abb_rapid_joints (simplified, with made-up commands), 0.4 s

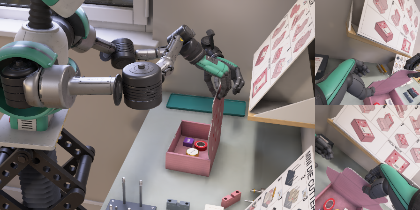R joints 98 10 -90 87 49 -88 87, 554 69 1049, 12 -1 -99, 98 -16 12, 5, tips 15 36 124, 21 57 125, 4 53 126, -13 52 121, -27 56 109. L joints 48 34 -16 56 103 -75 -3, 604 234 990, -22 -87 -43, -97 24 0, 44, tips 15 -17 124, 21 -76 126, 4 -77 125, -12 -77 122, -28 -78 109. Torso joints 286. Base. Camera 369 -1211 1704, 0 88 -48, 100 2 2
T_ROB_R: MoveAbsJ [97.6,9.7,-89.6,87.4,48.8,-88.3,87.2], v10, fine, tool0;
T_ROB_R: g_MoveTo 4.5;
T_ROB_R: Set_thumb [14.9,35.6,124.3];
T_ROB_R: Set_index [21.1,57.1,125.2];
T_ROB_R: Set_middle [4.4,53.2,125.6];
T_ROB_R: Set_ring [-12.7,51.6,121.4];
T_ROB_R: Set_little [-27.5,55.7,109.5];
T_ROB_L: MoveAbsJ [47.7,34.0,-15.6,56.2,102.6,-75.0,-3.2], v10, fine, tool0;
T_ROB_L: g_MoveTo 44.2;
T_ROB_L: Set_thumb [15.1,-17.2,124.5];
T_ROB_L: Set_index [20.8,-76.3,125.7];
T_ROB_L: Set_middle [3.9,-76.5,125.1];
T_ROB_L: Set_ring [-12.3,-77.3,121.6];
T_ROB_L: Set_little [-27.6,-78.4,109.1];
Set_torso [286.5];
Set_base [0.0,0.0,0.0];

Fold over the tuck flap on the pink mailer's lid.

T_ROB_R: MoveAbsJ [99.2,8.8,-98.7,98.7,32.3,-93.4,101.9], v150, fine, tool0;
T_ROB_R: g_MoveTo 0.0;
T_ROB_R: Set_thumb [14.9,41.6,123.6];
T_ROB_R: Set_index [21.1,53.6,125.5];
T_ROB_R: Set_middle [4.4,50.2,125.1];
T_ROB_R: Set_ring [-12.7,48.3,121.3];
T_ROB_R: Set_little [-27.4,50.4,109.4];
T_ROB_L: MoveAbsJ [47.8,34.0,-15.7,56.2,102.6,-75.0,-3.2], v10, fine, tool0;
T_ROB_L: g_MoveTo 43.9;
T_ROB_L: Set_thumb [14.9,-16.9,124.4];
T_ROB_L: Set_index [20.9,-76.9,125.0];
T_ROB_L: Set_middle [3.9,-76.3,125.1];
T_ROB_L: Set_ring [-12.3,-77.1,121.6];
T_ROB_L: Set_little [-27.6,-78.6,109.1];
Set_base [-0.1,0.0,0.0];
